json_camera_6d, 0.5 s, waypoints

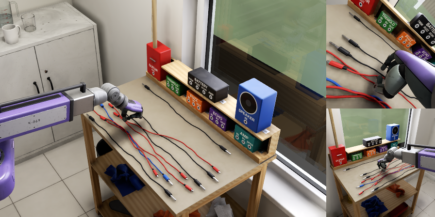R -138 49 1881, -3 78 62, 84 -31 44, 5, tips 17 31 104, 18 65 105, 6 36 87, -9 31 78, -19 32 71. Base. Camera 2053, 0 -80 -61
{"arm": {"position": [-0.138, 0.049, 1.881], "rotation": [-0.539, -0.535, 0.651, 0.842, -0.313, 0.439], "gripper": 0.005, "thumb": [0.017, 0.031, 0.104], "index": [0.018, 0.065, 0.105], "middle": [0.006, 0.036, 0.087], "ring": [-0.009, 0.031, 0.078], "little": [-0.019, 0.032, 0.071]}, "base": [0.000, 0.000, 0.000]}

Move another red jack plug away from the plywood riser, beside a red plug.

{"arm": {"position": [0.009, 0.123, 1.778], "rotation": [-0.511, -0.544, 0.665, 0.857, -0.267, 0.440], "gripper": 0.005, "thumb": [0.017, 0.030, 0.104], "index": [0.017, 0.065, 0.105], "middle": [0.006, 0.037, 0.086], "ring": [-0.009, 0.031, 0.077], "little": [-0.018, 0.032, 0.071]}, "base": [0.000, 0.000, 0.000]}
